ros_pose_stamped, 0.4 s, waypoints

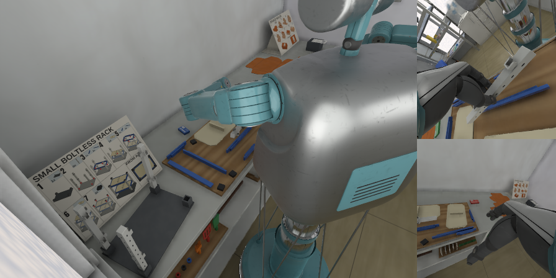R 412 -301 354, 8 39 -92, 99 -15 2, 96, tips 15 -12 123, 21 106 124, 4 106 125. L 462 79 117, 12 -2 -99, 59 80 5, 16, tips 14 -28 126, 22 -59 126, 4 -60 125. Base. Camera -396 449 835, 74 -17 -65, -28 -96 -6
right_pose: {position: {x: 0.4117, y: -0.3012, z: 0.3538}, orientation: {x: -0.742, y: -0.639, z: -0.160, w: 0.127}}
right_gripper: {position: 0.0960}
right_thumb: {thumb_x: 0.0151, thumb_y: -0.0120, thumb_z: 0.1231}
right_index: {index_x: 0.0212, index_y: 0.1056, index_z: 0.1243}
right_middle: {middle_x: 0.0041, middle_y: 0.1063, middle_z: 0.1253}
left_pose: {position: {x: 0.4623, y: 0.0792, z: 0.1175}, orientation: {x: 0.313, y: 0.948, z: 0.008, w: 0.060}}
left_gripper: {position: 0.0161}
left_thumb: {thumb_x: 0.0136, thumb_y: -0.0280, thumb_z: 0.1262}
left_index: {index_x: 0.0217, index_y: -0.0586, index_z: 0.1261}
left_middle: {middle_x: 0.0040, middle_y: -0.0598, middle_z: 0.1247}
base: {forward: 0.0000, left: 0.0000, turn_left: 0.000}

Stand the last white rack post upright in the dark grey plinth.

right_pose: {position: {x: 0.4115, y: -0.3011, z: 0.3538}, orientation: {x: -0.742, y: -0.639, z: -0.160, w: 0.126}}
right_thumb: {thumb_x: 0.0150, thumb_y: -0.0120, thumb_z: 0.1231}
left_pose: {position: {x: 0.4292, y: 0.1419, z: 0.1905}, orientation: {x: 0.096, y: 0.993, z: 0.026, w: -0.058}}
left_gripper: {position: 0.0013}
left_thumb: {thumb_x: 0.0141, thumb_y: -0.0359, thumb_z: 0.1241}
left_index: {index_x: 0.0210, index_y: -0.0543, index_z: 0.1253}
left_middle: {middle_x: 0.0042, middle_y: -0.0571, middle_z: 0.1238}
